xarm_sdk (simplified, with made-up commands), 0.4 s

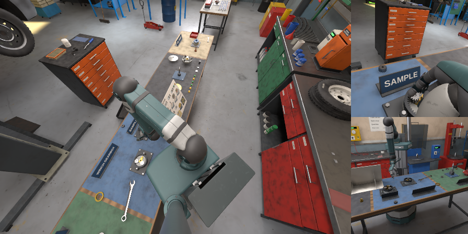R 445 139 994, 15 47 -87, 95 -32 0, 40, tips 15 9 124, 15 85 125, 6 43 74. Base. Camera -4 132 1850, 41 -31 -86, -61 -79 0
arm.set_servo_cartesian([445.0, 139.1, 993.9, -179.8, -29.7, 71.5])
arm.set_gripper_position(357)
arm.move_thumb(15.1, 8.9, 124.4)
arm.move_index(15.0, 84.9, 125.3)
arm.move_middle(6.0, 43.3, 73.9)
base.move(0.0, 0.0, 0.0)

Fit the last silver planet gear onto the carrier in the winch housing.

arm.set_servo_cartesian([444.6, 137.1, 994.4, -179.9, -30.2, 71.0])
arm.set_gripper_position(358)
arm.move_thumb(15.3, 8.6, 124.3)
arm.move_index(15.7, 84.7, 125.3)
arm.move_middle(5.7, 43.4, 74.0)
base.move(21.1, 0.5, 2.3)
